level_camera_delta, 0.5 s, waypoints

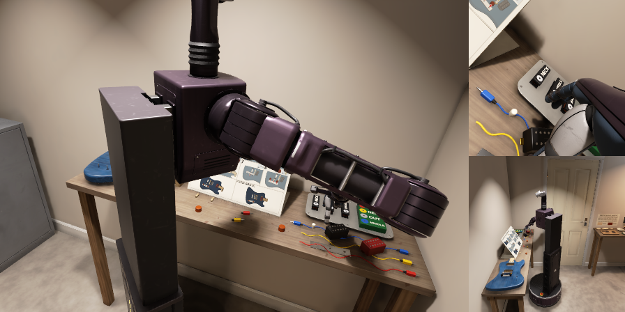R 349 538 711, 0 100 0, 30 0 95, 81, tips 13 -8 104, 20 87 105, 6 87 105, -8 34 55, -18 33 50. Base. Camera 657, 3 44 90, 100 -7 0

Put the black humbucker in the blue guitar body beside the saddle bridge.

R566500525499559500500t500500500i500500500m500500500r500500500l500500500
